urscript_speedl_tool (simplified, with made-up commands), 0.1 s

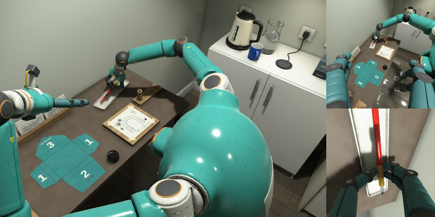R -225 959 1126, -29 93 22, -85 -36 39, 9, tips 0 -14 145, 12 12 146, -12 13 146. L -260 499 534, 17 59 79, 97 3 -23, 126, tips 0 75 145, 12 -74 147, -12 -74 147. Base. Camera 999, 3 70 71, 100 -5 0

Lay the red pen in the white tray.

right: speedl(in_tool([-0.002, -0.016, 0.015, 0.01, 0.01, 0.05]), a=5)
right: rq_move(255)
right: set_thumb([0.000, 0.000, 0.000])
right: set_index([0.000, 0.000, 0.000])
right: set_middle([0.000, 0.000, 0.000])
left: speedl(in_tool([0.000, 0.000, 0.000, 0.00, 0.00, 0.00]), a=5)
left: rq_move(0)
left: set_thumb([0.000, 0.000, 0.000])
left: set_index([0.000, 0.000, 0.000])
left: set_middle([0.000, 0.000, 0.000])
set_base([0.000, 0.000, 0.00])
